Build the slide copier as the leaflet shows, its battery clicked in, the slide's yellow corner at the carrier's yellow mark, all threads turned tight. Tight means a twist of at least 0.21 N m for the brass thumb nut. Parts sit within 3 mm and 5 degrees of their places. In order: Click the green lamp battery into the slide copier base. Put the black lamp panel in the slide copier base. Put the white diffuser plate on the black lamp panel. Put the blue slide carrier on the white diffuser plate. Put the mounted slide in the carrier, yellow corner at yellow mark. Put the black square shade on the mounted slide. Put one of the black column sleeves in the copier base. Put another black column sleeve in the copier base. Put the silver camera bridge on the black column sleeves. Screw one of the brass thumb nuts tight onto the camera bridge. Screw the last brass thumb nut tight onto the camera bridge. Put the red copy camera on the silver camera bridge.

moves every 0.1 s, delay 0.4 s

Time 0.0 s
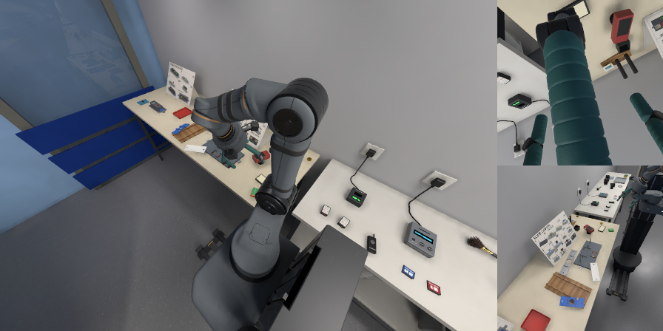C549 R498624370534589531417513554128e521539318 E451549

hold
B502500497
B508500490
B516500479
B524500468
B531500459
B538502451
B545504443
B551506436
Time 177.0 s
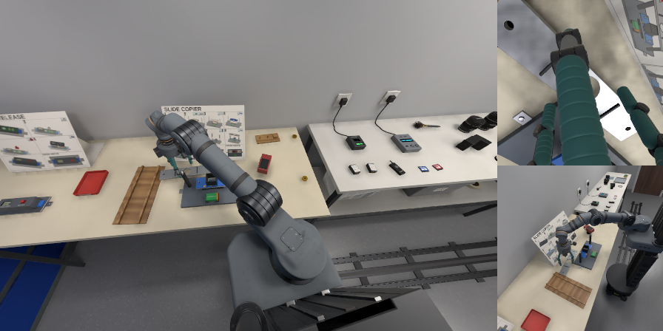C554 R408682381497600498483501599097e454591346 E487554

hold
R500500501
hold
R500500500500500500475
hold
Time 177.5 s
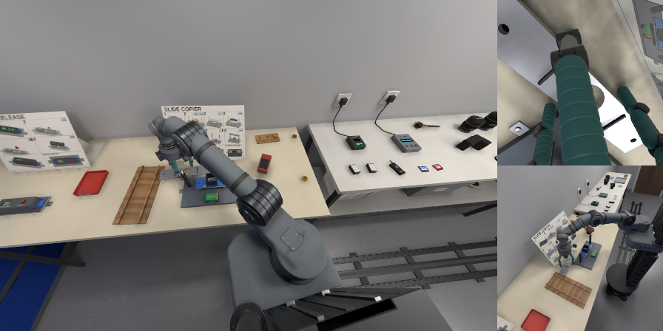C554 R408685381496600499483501599097e453592346 E487554

hold
hold
hold
hold
hold
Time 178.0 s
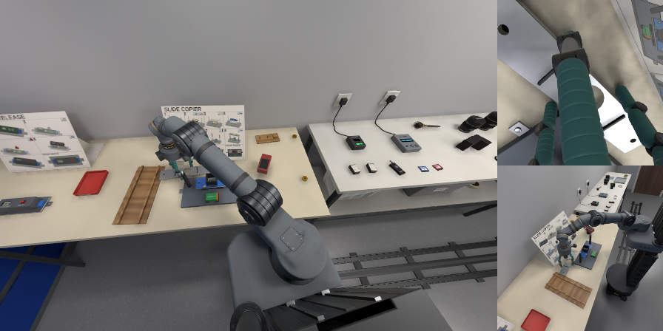C554 R408685381496600499483501599085e453592346 E487554

hold
hold
hold
hold
hold
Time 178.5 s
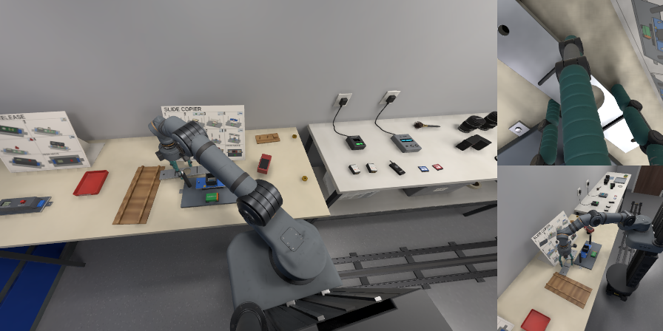C554 R408685381496600499483501599081e453592346 E487554

R500491500
R501479500
R502464500
R503452498
R505445497500501500500
R509443495
R516444492499501499500
R523447488499502498500
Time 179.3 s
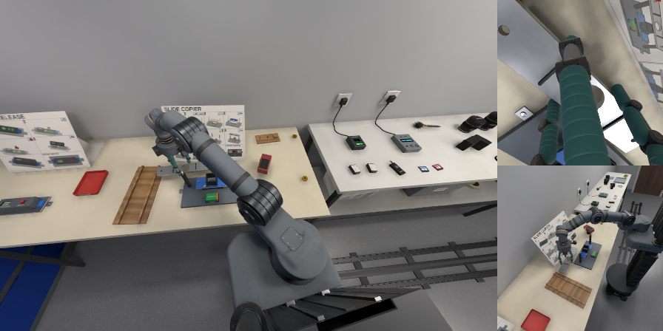C554 R408671381495600499483500598081e456584345 E487554

R533456483500503498500
R542468478500503498500
R550483475500503498500
R553495474499503497500
R548504475499503497500e530475479
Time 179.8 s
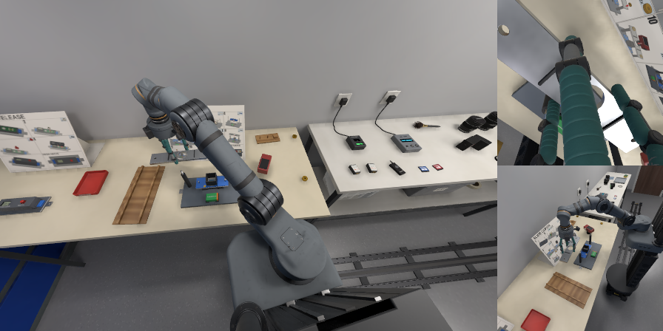C554 R418642376496600500486500599081e466563338 E487554

R540509479499502497500e522483483
R526512486499502497500e512493492
R513513493499501498500e503499499
R505508498
hold
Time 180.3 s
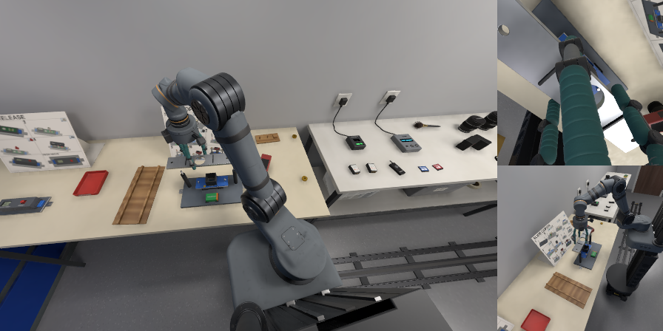C554 R443641363498600501491499600081e486545325 E487554

hold
hold
hold
hold
R499502500
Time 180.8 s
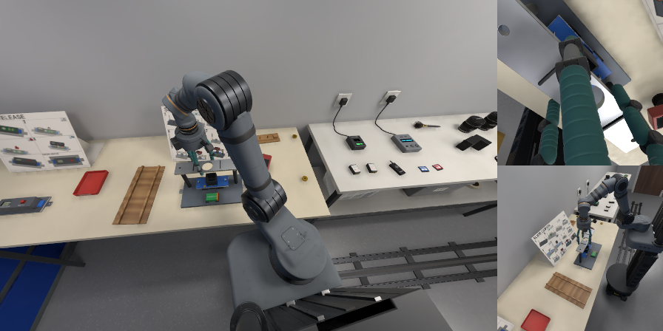C554 R447644362499600500492500600081e487545325 E487554

R499504500499500500500
R499504499
R499504500
R500504500
R500504500
R501504500
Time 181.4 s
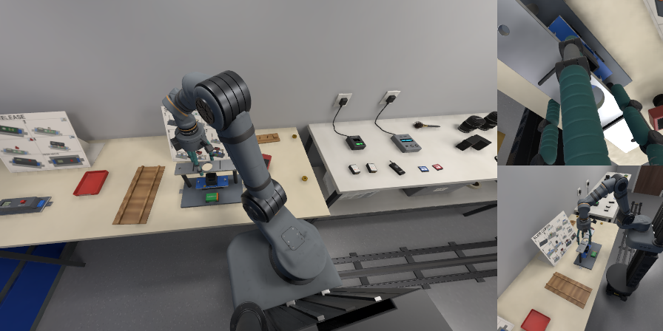C554 R447646362499600499492501600081e486546326 E487554

R501504500
R500504499
R500503499
hold
hold
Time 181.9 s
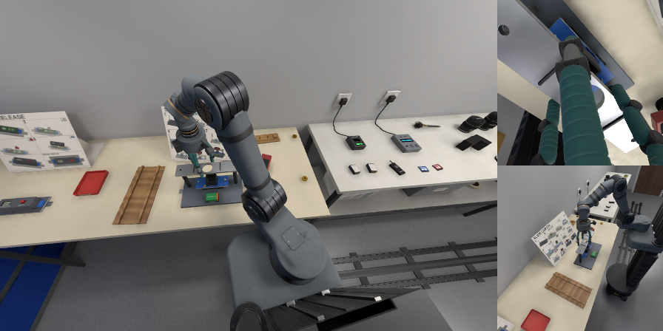C554 R447649362499600499492501600081e485546327 E487554

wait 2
R500499500
R500501500
R500502500
R500503500
R500504500
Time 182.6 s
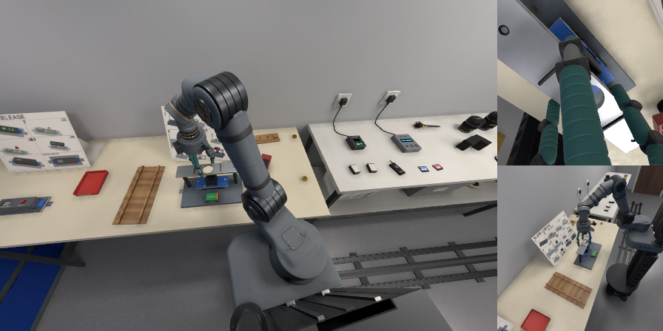C554 R446650361499600499492501600081e485547327 E487554

R501504499
R501503499
R500504500
R499505500
R499505500
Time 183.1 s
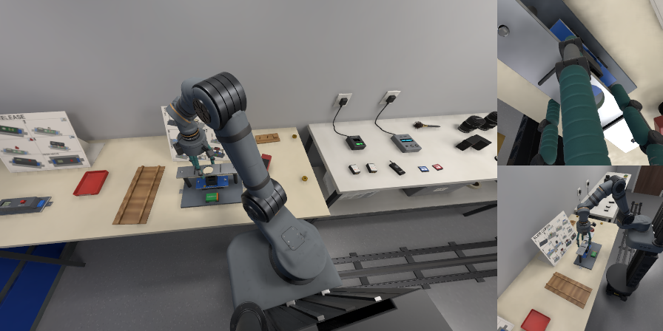C554 R446652362499600499492501600081e484547328 E487554

R499505500
R500499500500500501500
hold
hold
hold
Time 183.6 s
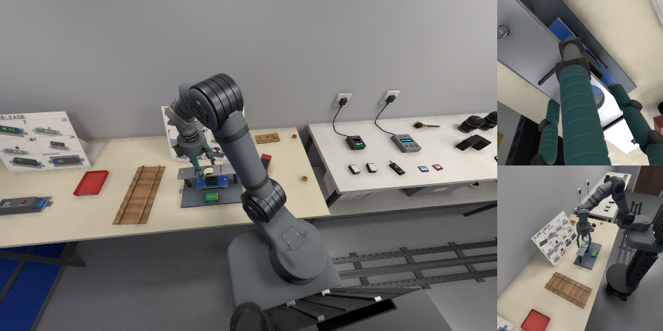C554 R446654362501600500492501600081e482548329 E487554

hold
hold
R499499500499500501500
R499500500
R499500499
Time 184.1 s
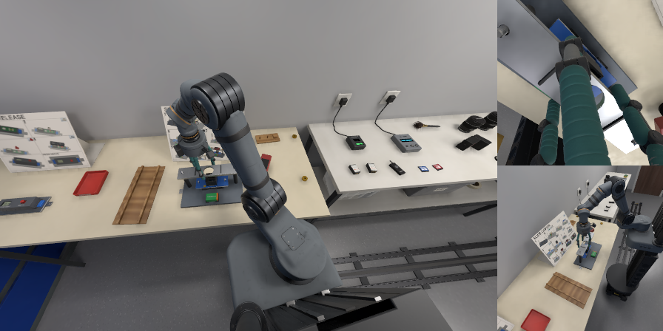C554 R446654362500600500492500600081e483548328 E487554

R500501498
R500501498
R501501499
hold
R502501500
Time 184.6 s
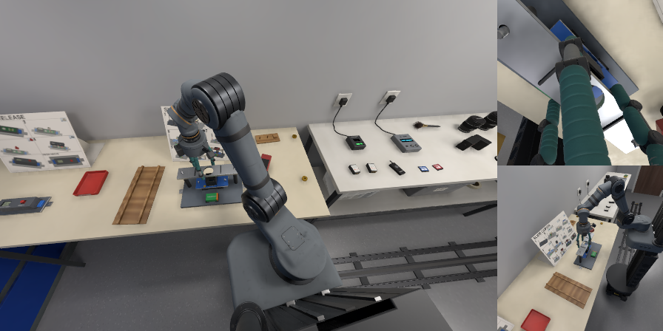C554 R446654361499600499492501600081e483548328 E487554

hold
R501500501
R500500501
R499501501
R499501500
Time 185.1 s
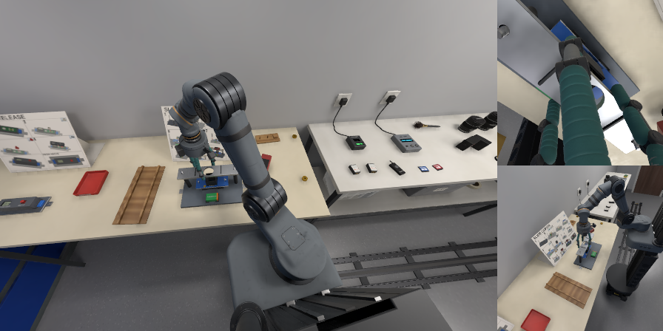C554 R447654362498600499492501600081e484548329 E487554

hold
R500501499
hold
hold
hold
R500499500500500500500
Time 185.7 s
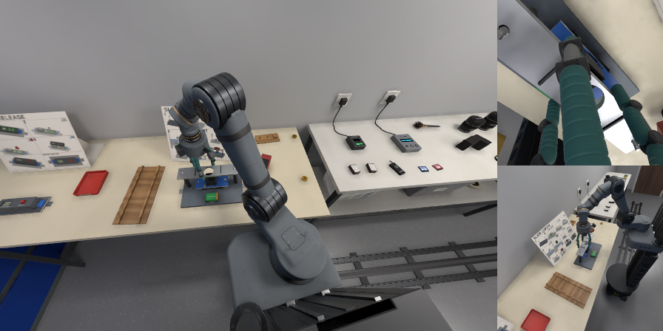C554 R446655362498600499491501600081e484548329 E487554

hold
hold
hold
R500500500500500500510
R500500500500500500509
hold
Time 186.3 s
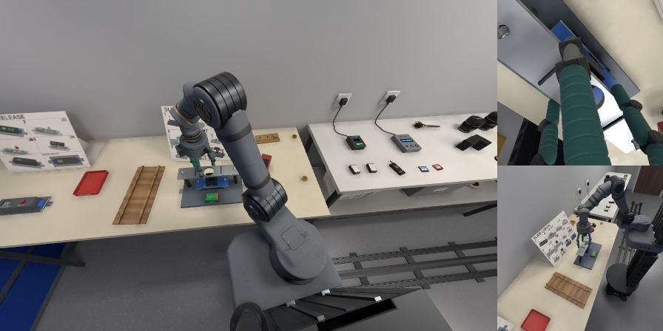C554 R446655362497600499492501600081e484548329 E487554

hold
hold
hold
R500490500500500499500
R502480500500500498460
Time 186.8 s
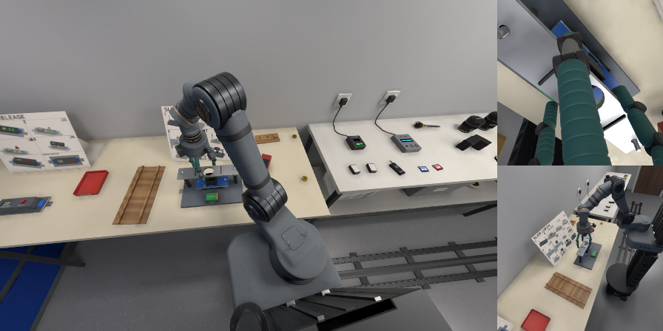C554 R446655362497600499492501600090e484548329 E487554

R509470500501499499460
R519466501500498500460
R538474501500496499460
R554486502500493499500
R561494502499492499500
R562496503499492499500
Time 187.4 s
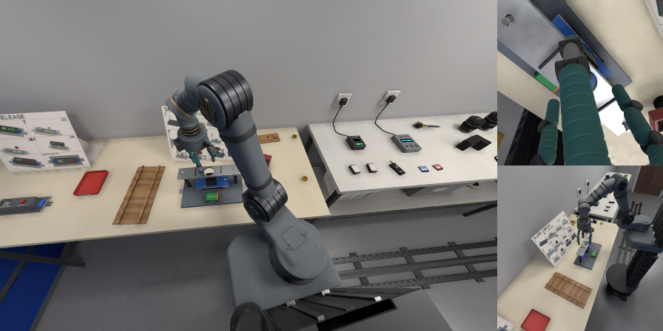C554 R451642362498600499490500599075e491544325 E487554

R562498503500492499500
R562499502500493499500
R562499501499493499500
R562500502499492498500
R561500502500492498500
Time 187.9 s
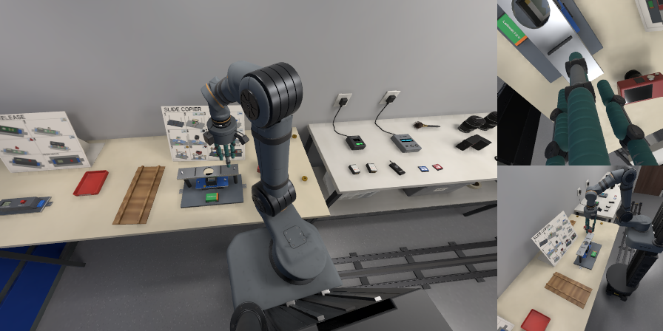C554 R482638363499600500476499597043e513539318 E487554

R561501502500492499500
R562501502500492499500
R562501503500493498500
R561502503500493498500
R560503502499492499500
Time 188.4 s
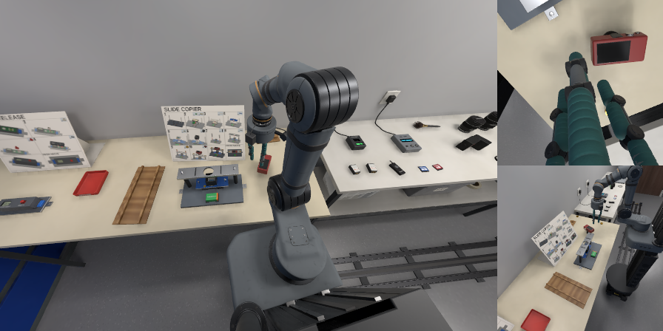C554 R516637364499600501462499592043e531538312 E487554

R560503502500492499500
R561505502500493499500
R559509502500493499500
R554517503501493499500
R533535502501495499500
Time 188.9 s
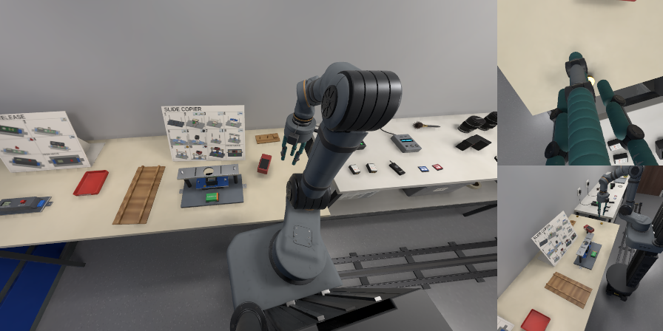C554 R550639366500600501448499586043e546538312 E487554

R511551501
R500554501
R498548501
R498535500
R498522499
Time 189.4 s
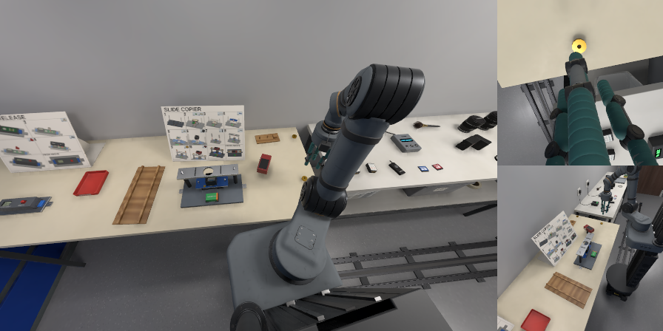C554 R572654367500600500440499580043e559541324 E487554

R498511500
hold
hold
hold
R501510502
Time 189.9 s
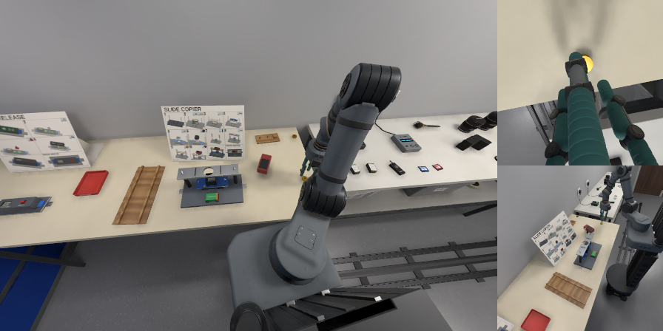C554 R573671366501600501440500580043e563546337 E487554

R502520505499500500500
R502523505499500501500
R501522504
R501517502
R500511501
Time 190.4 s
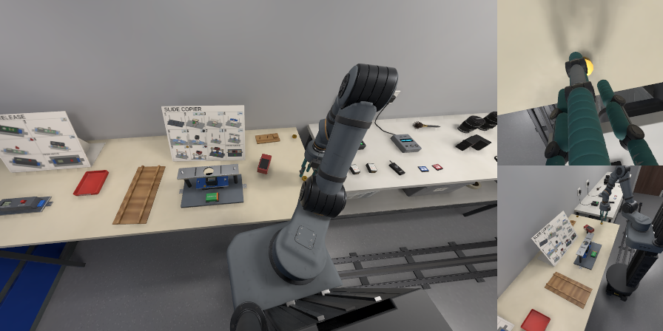C554 R573676368501600501440500580043e564549342 E487554

R500507500
R500504500
R500502500
hold
hold
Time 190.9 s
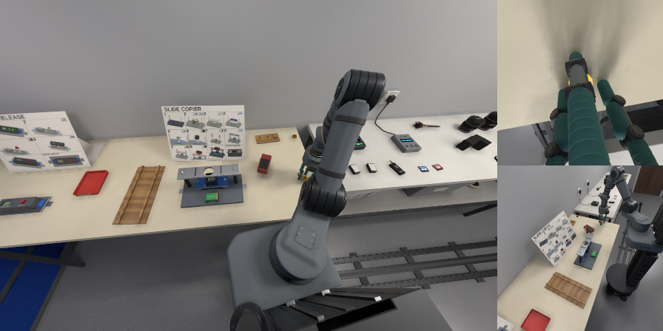C554 R573684368500600500440500580043e567555349 E487554

R500500500500500500475
hold
hold
hold
hold
hold
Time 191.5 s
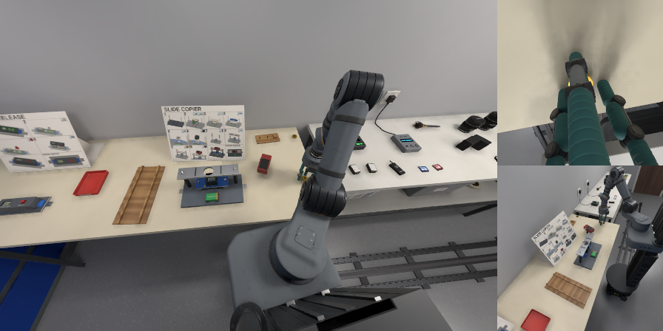C554 R573685369500600500440500580038e567555349 E487554

hold
hold
hold
hold
hold
